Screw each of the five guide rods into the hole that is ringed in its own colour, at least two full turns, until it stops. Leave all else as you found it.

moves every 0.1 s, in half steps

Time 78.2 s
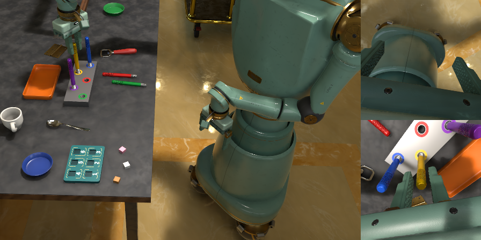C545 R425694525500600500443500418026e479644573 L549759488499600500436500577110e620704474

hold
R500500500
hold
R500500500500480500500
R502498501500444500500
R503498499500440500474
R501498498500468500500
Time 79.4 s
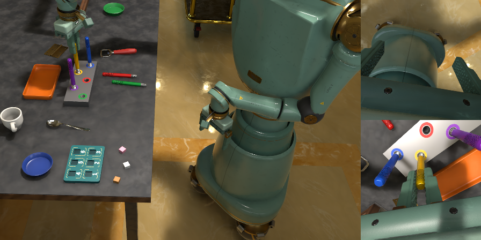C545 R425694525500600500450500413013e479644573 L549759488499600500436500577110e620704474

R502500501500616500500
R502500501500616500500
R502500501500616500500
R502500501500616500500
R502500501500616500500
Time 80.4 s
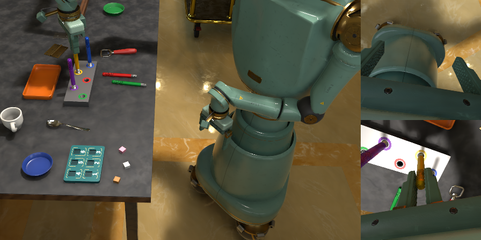C545 R425695525500600500457500590013e478638574 L549759488499600500436500577110e620704474

R502500501500616500500
R502500501500616500500
R502500501500616500500
R502500501500614500500
R502500501500616500500
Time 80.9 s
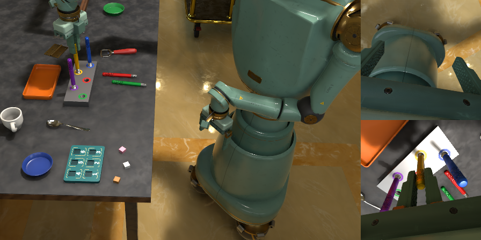C545 R425695525500600500559500581013e478636574 L549760488499600500436500577110e620704474

R502500501500592500511
R502500501500546500500
hold
R500498500
R500498500500472500500
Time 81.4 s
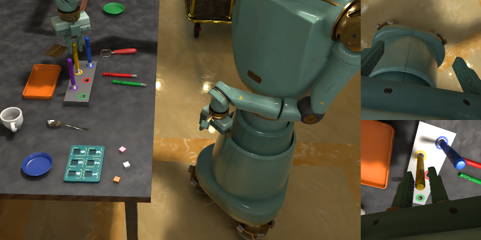C545 R425695525500600500587500550024e477635575 L549759488499600500436500577110e620704474

R500498500500424500500
R500498500500392500500
R501498498500382500500
R503500499500380500500
R500500500500382500500
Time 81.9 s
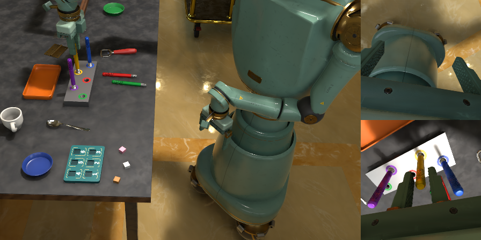C545 R425695525500600500513500599024e478638574 L549759488499600500436500577110e620704474

R500500500500382500500e501504498
R500498500500380500500
R502498501502382501500
R502500501502382501500
R500500500500382500500
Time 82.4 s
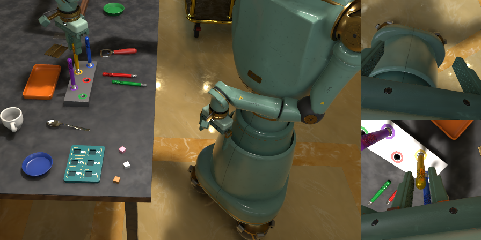C545 R425695525500600501417500555024e478640574 L549759488499600500436500577110e620704474

R500498500500382500500
R502498501500380500500
R502498501500380500500
R500500500502380501500
R501500498500380500500
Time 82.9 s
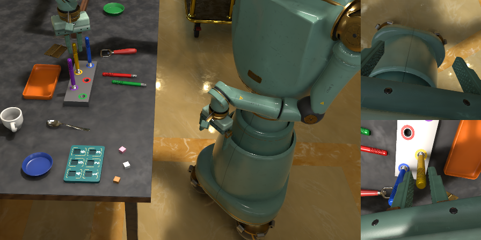C545 R425695525500600500414500450024e479643573 L549759488499600500436500577110e620704474

R503500499500380500500
R500498500500380500500
R499498502502382501500
R500500500500382500500e502504501
R503500499500380500500
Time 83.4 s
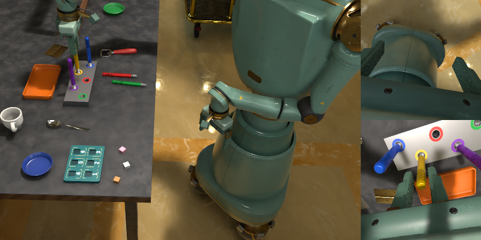C545 R425695525500600501507501400024e479645572 L549760488499600500436500577110e620704474

R502498501500380500500
R500498500500406500476
R500500500500456500500
hold
hold
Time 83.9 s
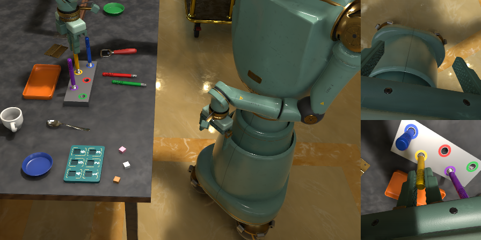C545 R425695525500600501566500425013e479647572 L549759488499600500436500577110e620704474

hold
hold
R500500500500550500500
R500500500500598500500
R500500500499618502500
R500500500499620502500
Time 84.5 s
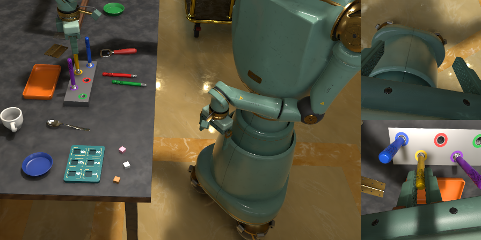C545 R425695525500600500513500401013e479646572 L549759488499600500436500577110e620704474

R500500500500618500500
R500500500500618500500
R501500503500620500500
R501500503500620500500
R501500503500620500500
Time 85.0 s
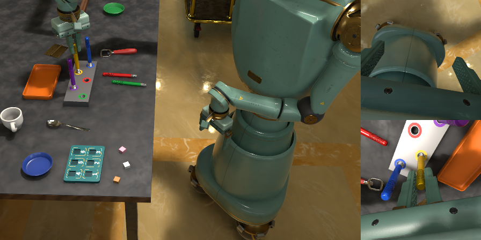C545 R425695525500600500417501444013e479643573 L549760488499600500436500577110e620704474

R502500501500618500500
R502500501500620500500
R502500501500620500500e498484503
R501500503500620500500
R501500503500618500500
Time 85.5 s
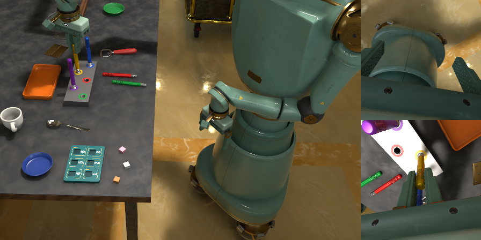C545 R425695525500600500413500550013e478640574 L549759488499600500436500577110e620704474

R501500503500620500500
R502500501500620500500
R502500501500618500500
R502500501500618500500
R502500501500620500500
